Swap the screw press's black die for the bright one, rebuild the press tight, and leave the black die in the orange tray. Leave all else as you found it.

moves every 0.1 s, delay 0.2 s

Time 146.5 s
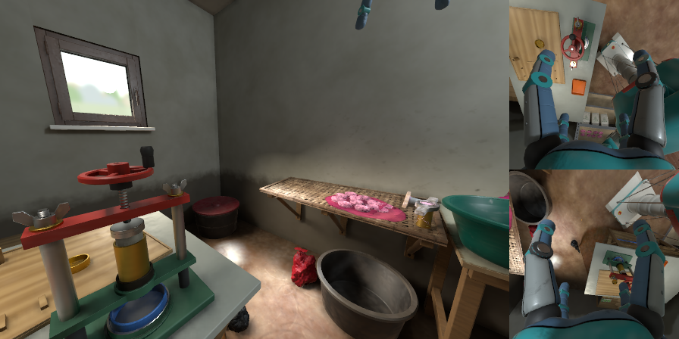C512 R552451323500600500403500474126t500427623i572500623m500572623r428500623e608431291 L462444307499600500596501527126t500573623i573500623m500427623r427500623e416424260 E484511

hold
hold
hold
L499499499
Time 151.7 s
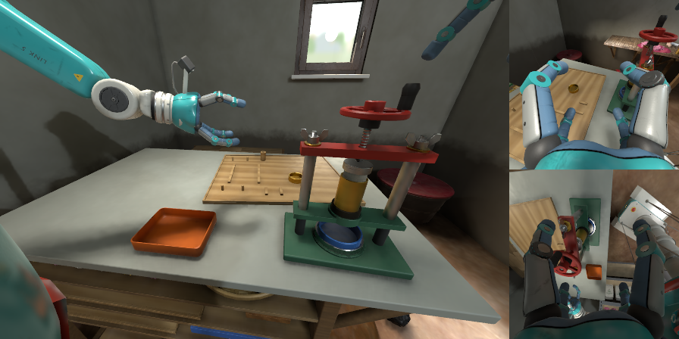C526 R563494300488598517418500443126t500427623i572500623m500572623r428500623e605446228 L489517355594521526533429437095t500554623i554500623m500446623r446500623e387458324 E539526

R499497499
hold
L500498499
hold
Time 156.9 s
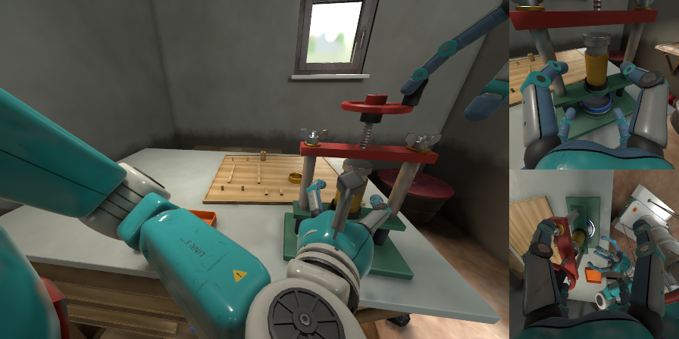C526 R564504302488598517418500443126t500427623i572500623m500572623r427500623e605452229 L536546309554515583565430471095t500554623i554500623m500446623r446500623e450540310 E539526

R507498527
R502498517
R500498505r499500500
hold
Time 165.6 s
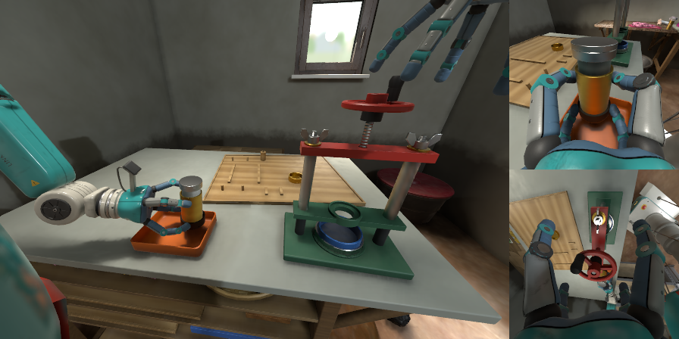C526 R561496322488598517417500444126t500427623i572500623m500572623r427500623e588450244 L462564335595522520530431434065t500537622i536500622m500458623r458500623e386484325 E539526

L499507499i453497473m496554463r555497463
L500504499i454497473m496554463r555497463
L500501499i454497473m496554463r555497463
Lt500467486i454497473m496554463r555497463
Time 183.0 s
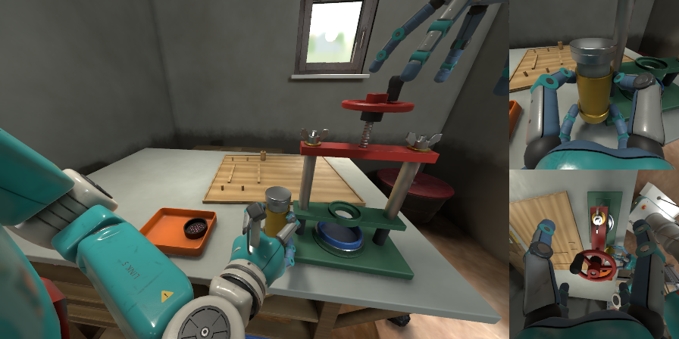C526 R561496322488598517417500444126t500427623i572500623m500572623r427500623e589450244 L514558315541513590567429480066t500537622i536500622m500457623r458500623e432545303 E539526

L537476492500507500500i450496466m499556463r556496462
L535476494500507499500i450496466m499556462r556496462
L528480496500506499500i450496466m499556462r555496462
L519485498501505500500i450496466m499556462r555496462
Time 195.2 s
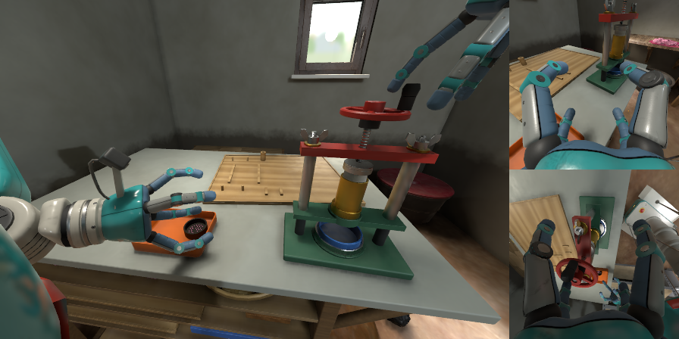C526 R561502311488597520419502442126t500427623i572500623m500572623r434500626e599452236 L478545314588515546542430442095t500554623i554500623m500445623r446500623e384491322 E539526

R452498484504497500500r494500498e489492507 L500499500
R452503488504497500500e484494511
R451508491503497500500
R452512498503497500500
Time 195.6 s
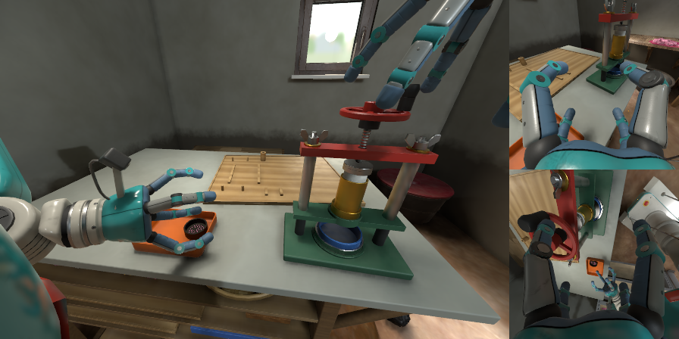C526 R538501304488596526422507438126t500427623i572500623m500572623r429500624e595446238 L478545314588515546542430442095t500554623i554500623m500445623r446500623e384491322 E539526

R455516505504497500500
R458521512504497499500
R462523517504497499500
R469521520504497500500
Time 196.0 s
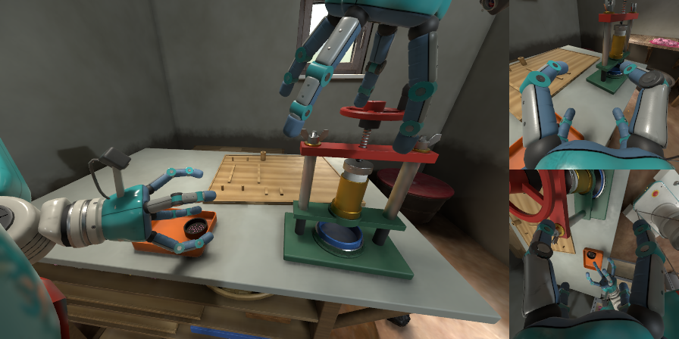C526 R518509306488594530425511435126t500427623i572500623m500572623r428500624e582449247 L478545314588515546542430442095t500554623i554500623m500445623r446500623e384491322 E539526

R477520519504498500500
R489519511503499500500e487510507
R499518503
R503512504
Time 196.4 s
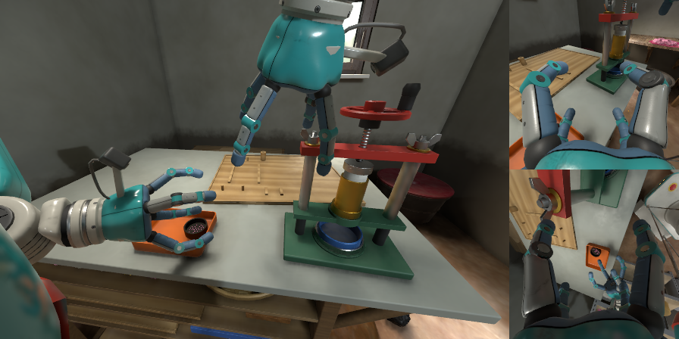C526 R508518313487593535427515433126t500427623i572500623m500572623r428500624e572455253 L478545314588515546542430442095t500554623i554500623m500445623r446500623e384491322 E539526

R503506508
R501501510
R499499508
R499498507
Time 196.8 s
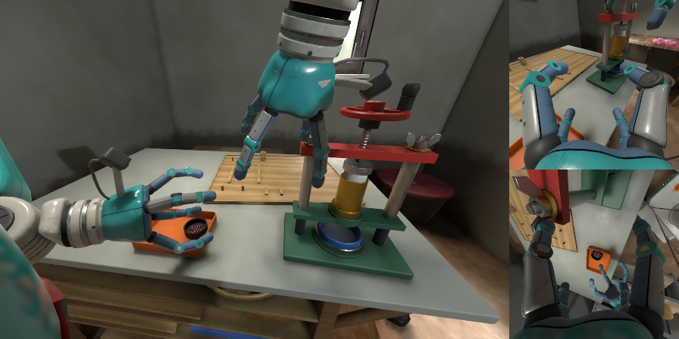C526 R509522316487593535427515433126t500428623i572500623m500572623r428500624e572458254 L478545314588515546542430442095t500554623i554500623m500445623r446500623e384491322 E539526

R501498507
R502498507t500497499
R502498505
R502498504500499500500t500495498
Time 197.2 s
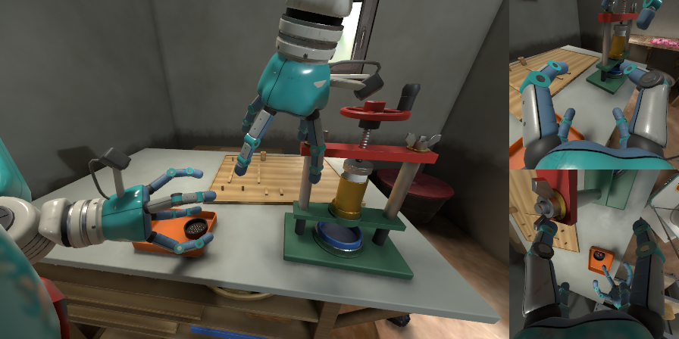C526 R509522319487593535427515433126t500430624i572500623m500572623r428500624e570459255 L478545314588515546542430442095t500554623i554500623m500445623r446500623e384491322 E539526

Rt500494498
Rt500493497
hold
R500499501t500492497
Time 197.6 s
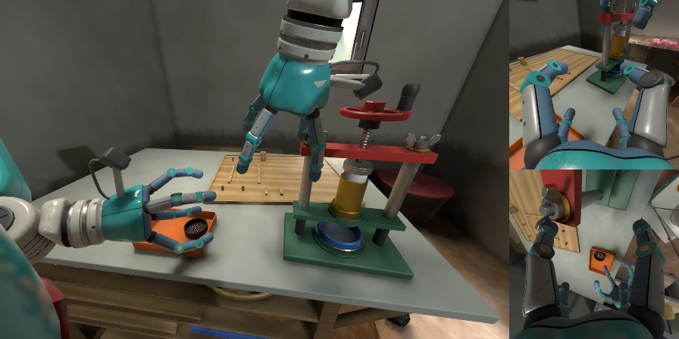C526 R509522320487593535427514433126t500431624i572500623m500572623r428500624e570459255 L478545314588515546542430442095t500554623i554500623m500445623r446500623e384491322 E539526

R498497497t500492497
R497496492t500499498i496500500m500496500r503500500
R505495483500501499500t500511500i488500500m500488500r511500500
R515495474499502498500t500514501
R525494468498503498500t500512500i490500499m500490499r510500499e528484486
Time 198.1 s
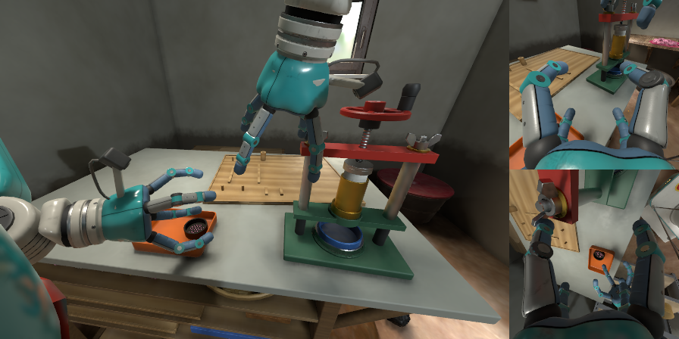C526 R508521317487593535427515433126t500427623i570500624m500570624r430500624e572457253 L478545314588515546542430442095t500554623i554500623m500445623r446500623e384491322 E539526

R531493466498503498500t500508500i496500500m500496500r509500499
R535491467498503498500t500506500i496500500m500496500r503500500
R538489471498503498500t500503500i499500500m500499500
R542488478498502498500t500505501i481500500m500481500r517500500
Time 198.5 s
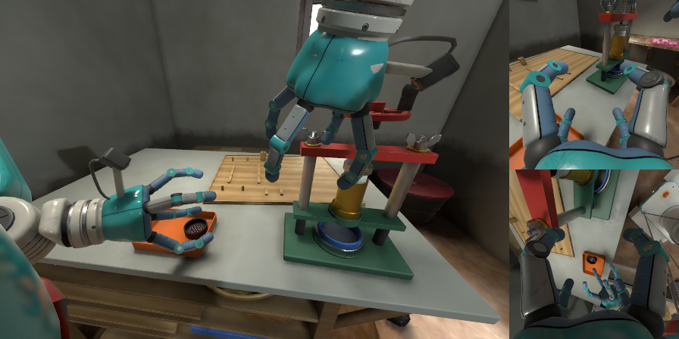C526 R520519303491594533425516436102t500443623i558500623m500558623r444500623e586451246 L478545314588515546542430442095t500554623i554500623m500445623r446500623e384491322 E539526

R544488485498502498500t500498500i497500500m500497500r503500500
R546489493498503498500t500506500i488500500m500488500r511500500e526493475
R547490500498503498500t500499499i506500499m500506499r494500499e521493477
R546492507498503498500
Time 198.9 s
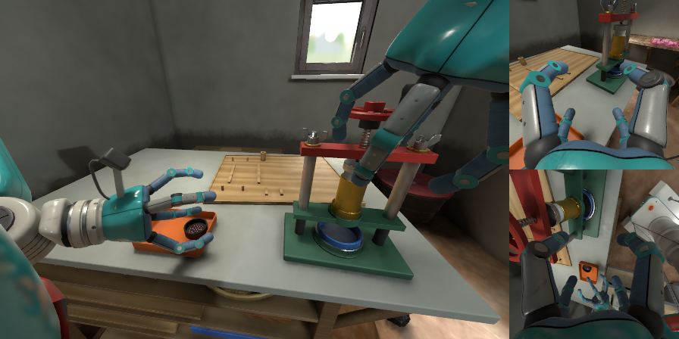C526 R539514295495595531423516439090t500446624i549500624m500549624r451500624e599448234 L478545314588515546542430442095t500554623i554500623m500445623r446500623e384491322 E539526

R545495513498503498500
R544499519498503498500t500499500
R542501524499503498500
R540503527499502498500
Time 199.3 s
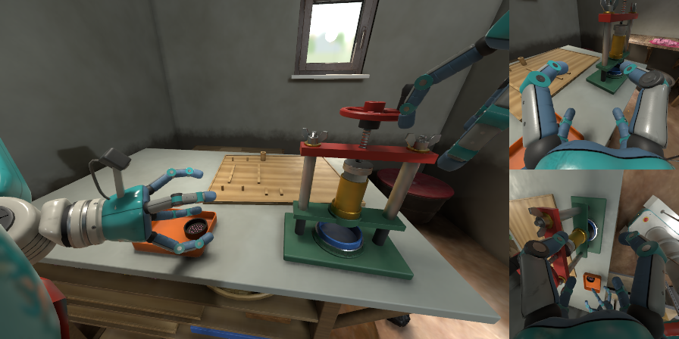C526 R560512299499596529420516442094t500446623i553500623m500553623r447500623e606448228 L478545314588515546542430442095t500554623i554500623m500445623r446500623e384491322 E539526

R537505528499502498500
R532506526499503498500e492507512
R525507522499503497500e491507512
R512511513e494509509
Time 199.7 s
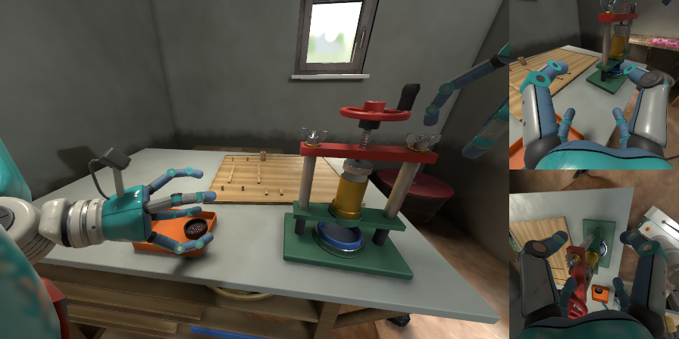C526 R577515310502596526419517444095t500446623i554500623m500554623r446500623e604453231 L478545314588515546542430442095t500554623i554500623m500445623r446500623e384491322 E539526

R501516503
R497512494
R497505489
R498501489
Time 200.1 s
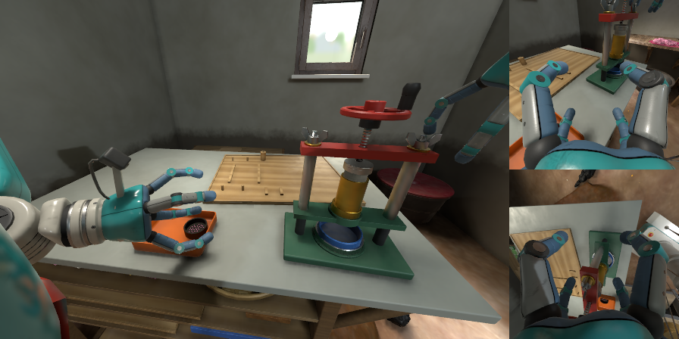C526 R582520315505597525418518446095t500446623i554500623m500554623r446500623e603456234 L478545314588515546542430442095t500554623i554500623m500445623r446500623e384491322 E539526

R500499492
R500499493
R498499492
R497498492
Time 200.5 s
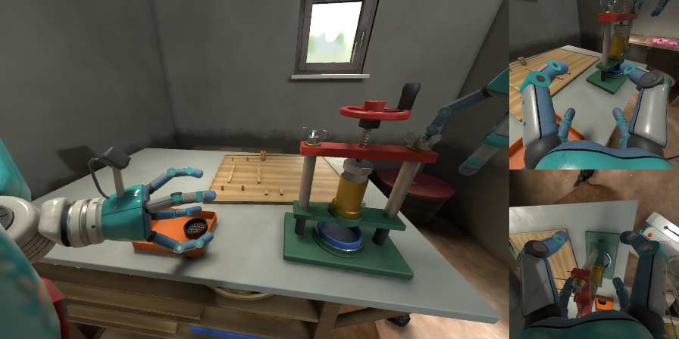C526 R581521311505596526418519446095t500446623i554500623m500554623r443500623e606456231 L478545314588515546542430442095t500554623i554500623m500445623r446500623e384491322 E539526

R497498493r504500501
Rr506500501
hold
Rr508500501
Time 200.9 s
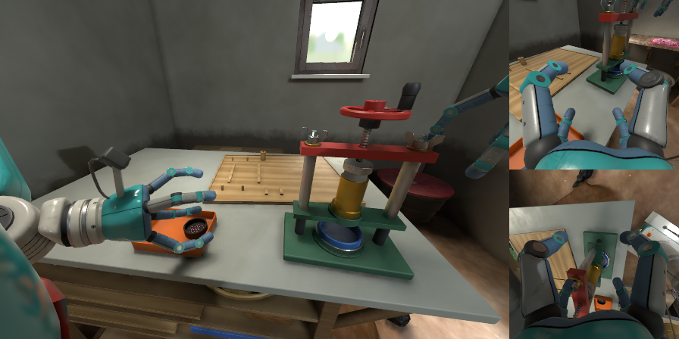C526 R581521309505596526418519447095t500446623i554500623m500554623r441500623e606455229 L478545314588515546542430442095t500554623i554500623m500445623r446500623e384491321 E539526

Rr509500501
Rr509500501
R501495501r510500501
R504491505r510500501
R503485506500499500500
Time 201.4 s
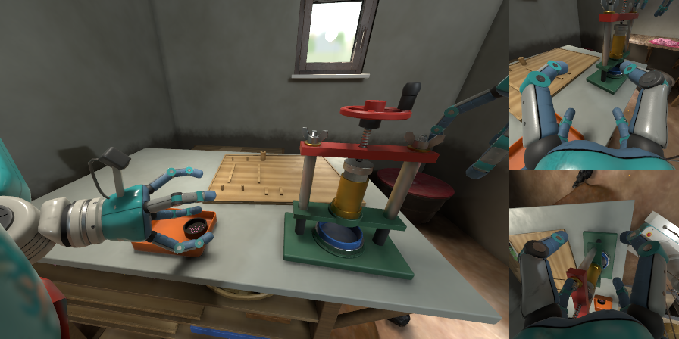C526 R581521309505597525418519447095t500446623i554500623m500554623r445500623e606455230 L478545314588515546542430442095t500554623i554500623m500445623r446500623e384491322 E539526

R502480505r499500500
R505479502r495500499
R509481498
R512482490
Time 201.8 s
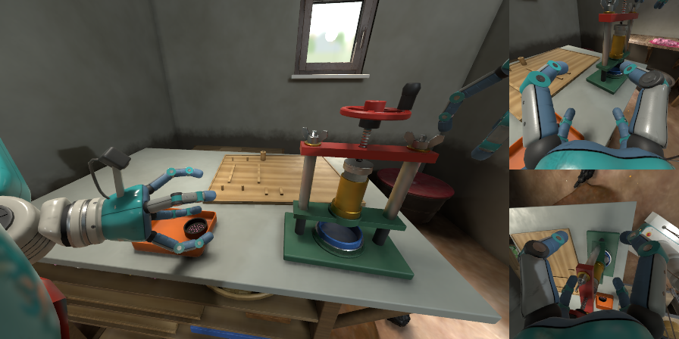C526 R583514311505597525418518446095t500446623i554500623m500554623r449500624e605453230 L478545314588515546542430442095t500554623i554500623m500445623r446500623e384491322 E539526

R514482481r498500500e512488480
R517481474e515486474
R519480471e515488472
R516483476
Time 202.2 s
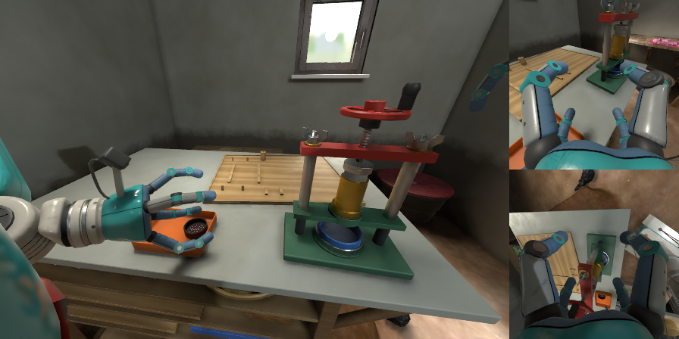C526 R590507304505597526418519446095t500446623i554500623m500554623r446500623e610448222 L478545314588515546542430442095t500554623i554500623m500445623r446500623e384491322 E539526

R510488484
R505493492
hold
hold
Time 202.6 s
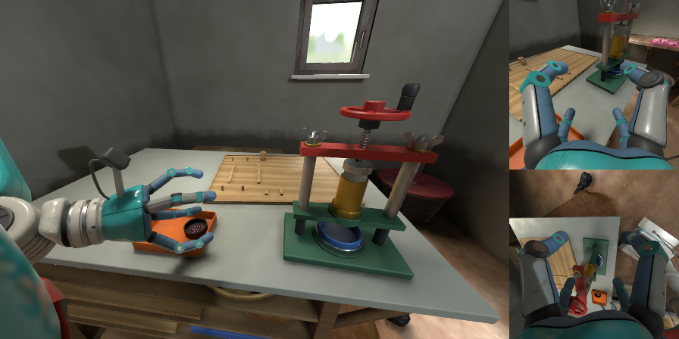C526 R595501297505597526418519446095t500446623i554500623m500554623r446500623e614446214 L478545314588515546542430442095t500554623i554500623m500445623r446500623e384491322 E539526

hold
R499499500
hold
R499499500
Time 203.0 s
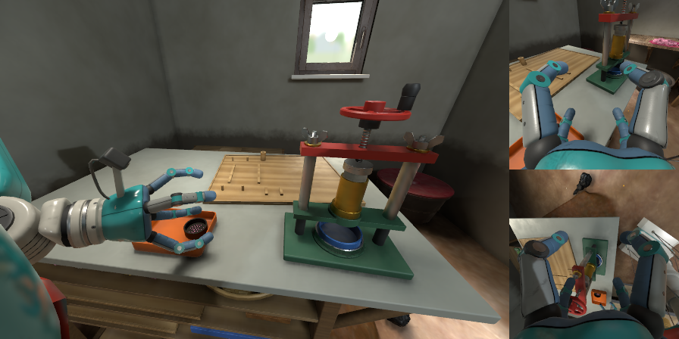C526 R595502297505597525418519446095t500446623i554500623m500554623r446500623e614446214 L478545314588515546542430442095t500554623i554500623m500445623r446500623e384491322 E539526

hold
hold
hold
hold
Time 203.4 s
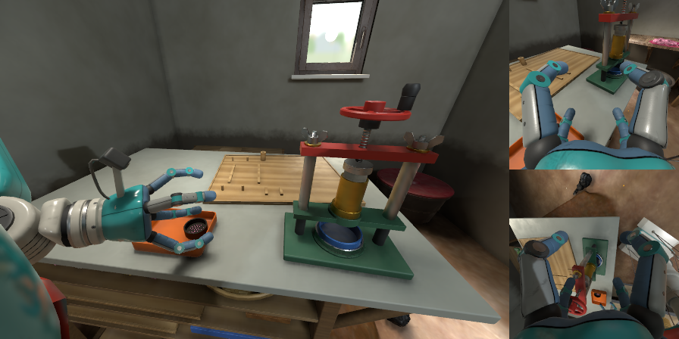C526 R595502297505597525418519446095t500446623i554500623m500554623r446500623e614446214 L478545314588515546542430442095t500554623i554500623m500445623r446500623e384491322 E539526

done
